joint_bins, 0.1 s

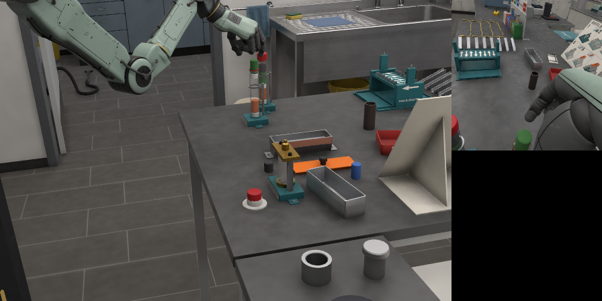R joints -16 39 87 -32 -93 76, 805 110 243, 39 20 -90, 47 -88 1, 34, tips 20 19 148, 20 93 150, 8 52 86, -14 48 78. Torso joints 745. Base. Camera -282 -1164 647, 55 73 -41, 78 -62 -5

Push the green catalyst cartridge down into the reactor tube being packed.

126 136 117 126 120 124 87 128 128 128 128 128 128 128 128 128 128 128 129 128 128 128 128
